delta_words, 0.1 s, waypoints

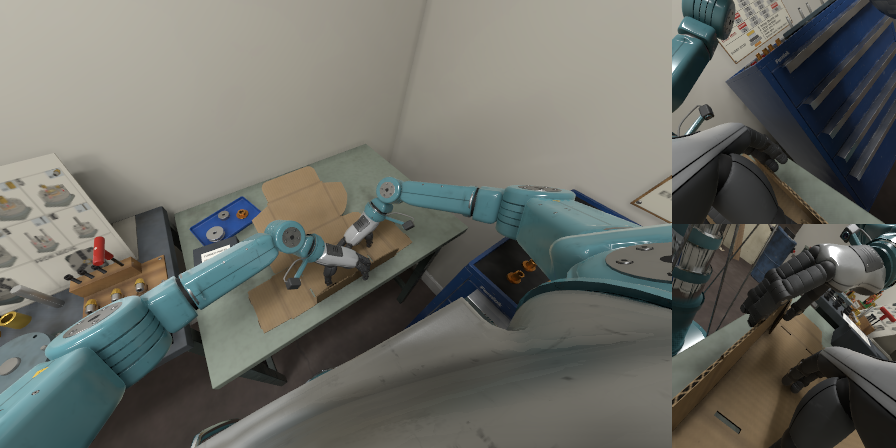R 59 599 362, -2 100 0, -88 -2 -48, 89, tips 15 -5 125, 21 99 125, 4 99 125. L 29 554 250, 16 98 -11, -97 14 -19, 80, tips 13 1 125, 21 -94 125, 4 -94 125. Base. Head -26 52. Camera 615, 0 79 62, 100 0 0

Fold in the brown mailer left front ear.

R right 2 down 10 near 1 tipright 1 open 1t501500500i500500500m499503500 L left 29 up 8 away 2 tipaway 2 cw 10 tipright 5 close 14t502490501i500508501m500505500 B500500500 E501502
